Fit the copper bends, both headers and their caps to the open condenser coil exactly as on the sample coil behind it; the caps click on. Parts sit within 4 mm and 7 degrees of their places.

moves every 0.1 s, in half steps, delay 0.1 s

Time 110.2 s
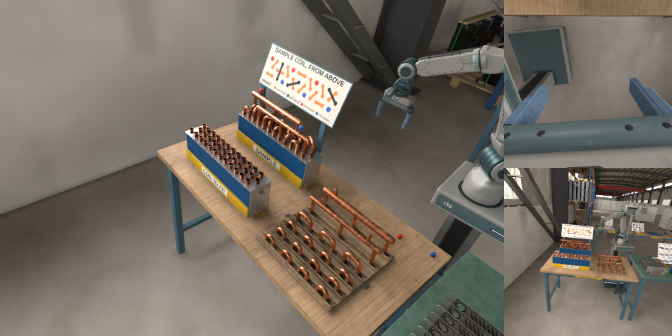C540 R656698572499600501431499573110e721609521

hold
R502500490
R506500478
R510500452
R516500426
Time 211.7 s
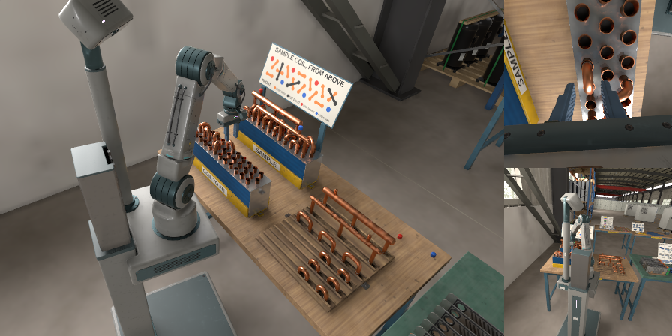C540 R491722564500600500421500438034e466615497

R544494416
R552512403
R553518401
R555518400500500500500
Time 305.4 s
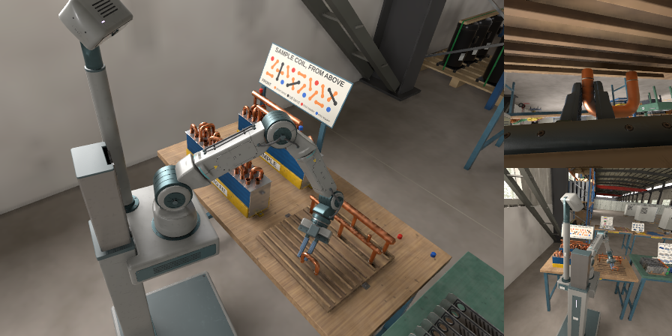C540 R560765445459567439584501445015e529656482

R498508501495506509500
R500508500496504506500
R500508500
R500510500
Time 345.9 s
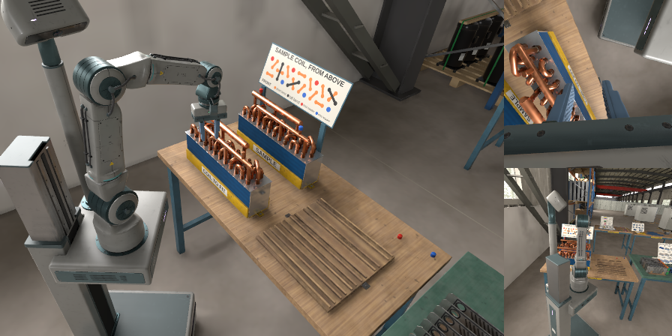C540 R473687510502600496406500467037e414607451

R501500502 B493501487
B504500490
B514500480
B525500462
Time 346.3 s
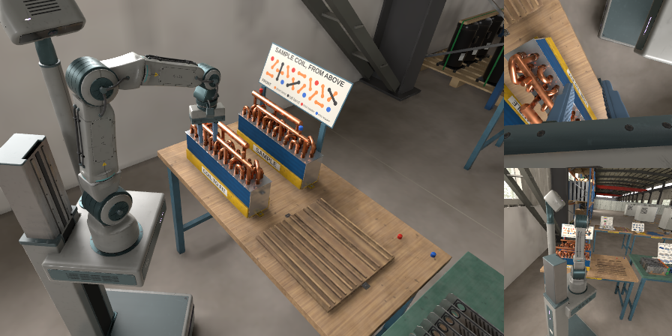C540 R473687507502600496404500470037e411607450

B534499445
R506502498 B541498432
B546497424
B549496420
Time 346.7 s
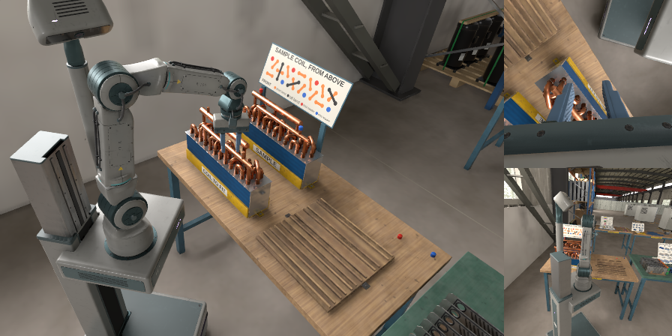C540 R496687492501600495401500485037e424607446

R501500497500502500500 B550496419
B549496422
B546497430
B540497439
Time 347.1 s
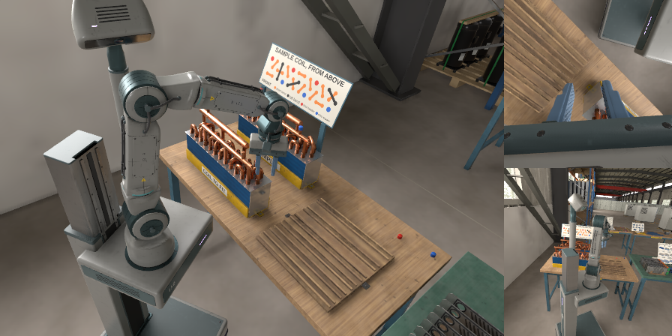C540 R524687464500600495400500508037e443607435

B532498451
R497498503 B522498466
B511499484
R496498506500498500500 B504499499
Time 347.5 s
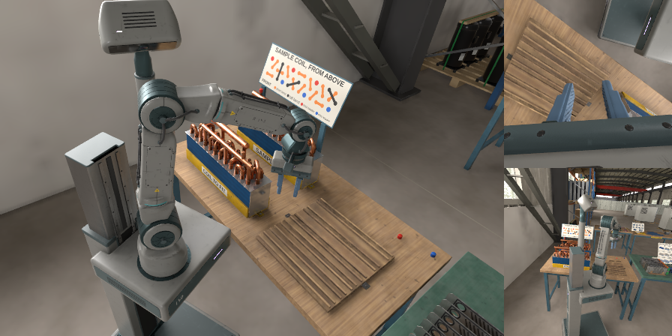C540 R538687445499600496402500521037e455607426

B503499511
B506499520
B510499528
B513500537
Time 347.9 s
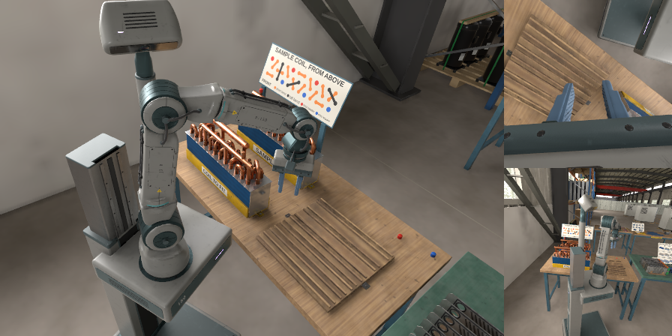C540 R539687448499600496401500517037e457607425

B516500546
B519500554
R501500502 B522500560
B525501569
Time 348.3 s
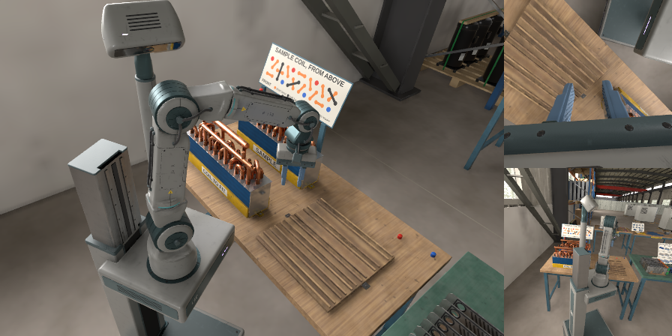C540 R542687457500600495400500504037e463607425

B527501576
B528502582
B529502586
R498500501 B531502591
